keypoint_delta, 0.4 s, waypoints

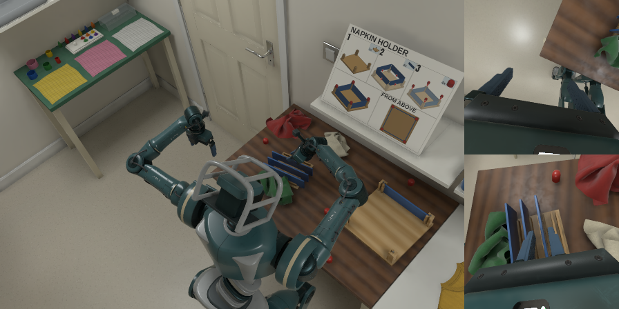R 48 1522 1155, -50 79 36, 57 -1 82, 26. L -328 1411 1159, -1 100 0, 81 1 -59, 110. Base. Camera 2369, -11 78 61, 99 14 0

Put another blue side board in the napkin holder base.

R494539504 L500500500
